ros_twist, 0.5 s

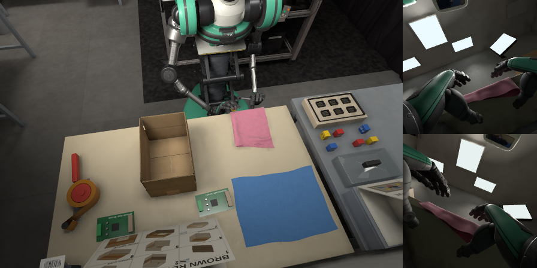R 489 -16 777, 90 37 24, -26 2 96, 88, tips 15 -5 125, 21 99 125, 4 99 125, -13 99 122, -28 99 105. L 450 87 770, 91 -37 18, 20 0 -98, 89, tips 14 5 124, 21 -99 125, 4 -98 125, -13 -99 122, -28 -99 105. Base. Camera 1118 -307 1711, -50 9 -86, 17 99 0

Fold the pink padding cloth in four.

right_twist: {linear: {x: -0.007, y: -0.001, z: 0.025}, angular: {x: 0.00, y: -0.03, z: 0.00}}
right_gripper: {position: 0.079}
right_thumb: {thumb_x: -0.001, thumb_y: 0.009, thumb_z: 0.001}
right_index: {index_x: 0.000, index_y: -0.012, index_z: 0.001}
right_middle: {middle_x: 0.000, middle_y: -0.012, middle_z: 0.000}
right_ring: {ring_x: 0.000, ring_y: -0.007, ring_z: 0.000}
right_little: {little_x: 0.000, little_y: -0.006, little_z: 0.002}
left_twist: {linear: {x: 0.020, y: -0.003, z: 0.003}, angular: {x: -0.01, y: -0.07, z: 0.00}}
left_gripper: {position: 0.089}
left_thumb: {thumb_x: 0.000, thumb_y: 0.000, thumb_z: 0.000}
left_index: {index_x: 0.000, index_y: 0.000, index_z: 0.000}
left_middle: {middle_x: 0.000, middle_y: 0.000, middle_z: 0.000}
left_ring: {ring_x: 0.000, ring_y: 0.000, ring_z: 0.000}
left_little: {little_x: 0.000, little_y: 0.000, little_z: 0.000}
cmd_vel: {linear: {x: 0.000, y: 0.000}, angular: {z: 0.000}}
